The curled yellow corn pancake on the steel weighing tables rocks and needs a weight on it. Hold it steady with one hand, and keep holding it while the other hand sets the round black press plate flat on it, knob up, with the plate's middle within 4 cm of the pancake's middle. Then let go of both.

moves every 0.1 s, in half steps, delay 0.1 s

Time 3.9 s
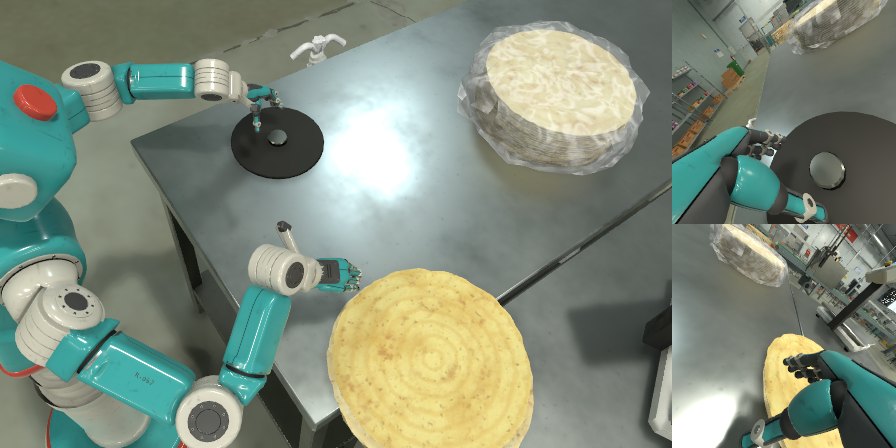C557 R515701352501595531599495512063t510492581i514569582m503570583r492570580l481569568e475692294 L486712442529595487445505417060t510504582i514434583m503434583r492434580l481434569e411683426

L513544487t500493501i500502500m500502500r500503500l500502501
L506532491500498500500t501474499i500513501m500507500
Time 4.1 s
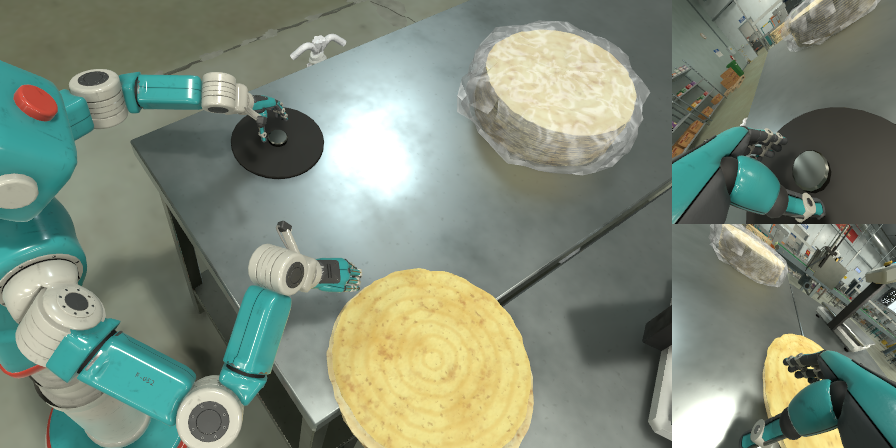C557 R515701352501595531599495512063t510492581i514569582m503570583r492570580l481569568e475692294 L488718440529595487445505417054t510501582i514437583m503437583r492436580l481435570e414687423

L502520496t500491501i500504501m500503500
L501512497t501477496i500513500m500508500
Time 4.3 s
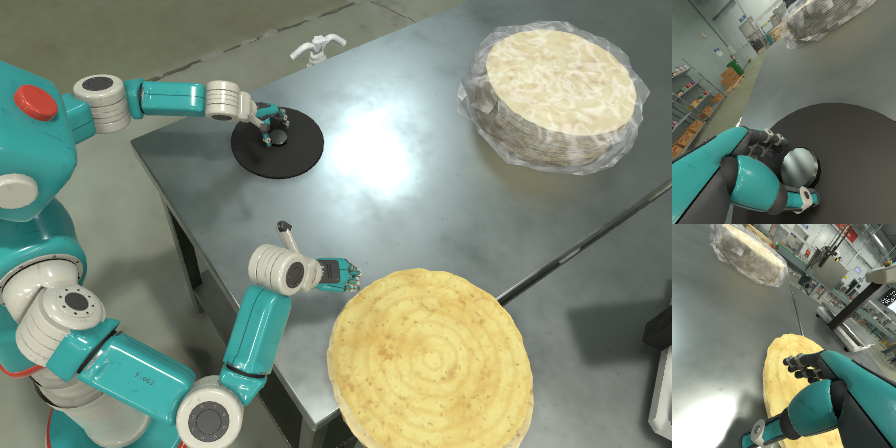C557 R515701352501595531599495512063t510492581i514569582m503570583r492570580l481569568e475692294 L489720439529595487446505416038t510489583i514443584m503440583r492437580l481436570e415688423

L499508498t500513499i500494499m500497500
Lt500516498i500494498
